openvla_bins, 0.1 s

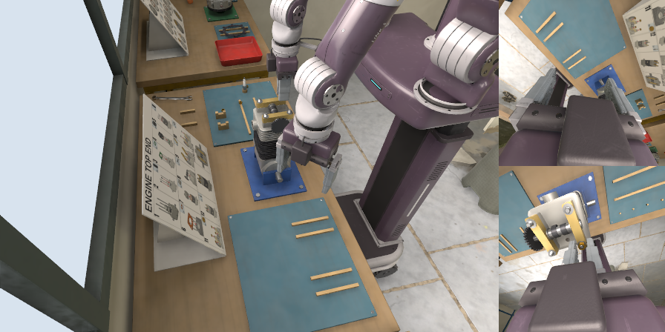R 93 -203 865, 3 66 75, -8 -74 66, 20. L 115 18 654, 2 66 75, -83 -41 38, 94. Base. Camera 787, -2 -66 -75

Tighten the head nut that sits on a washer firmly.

127 128 128 127 101 97 54 128 128 128 128 128 128 255 128 128 128
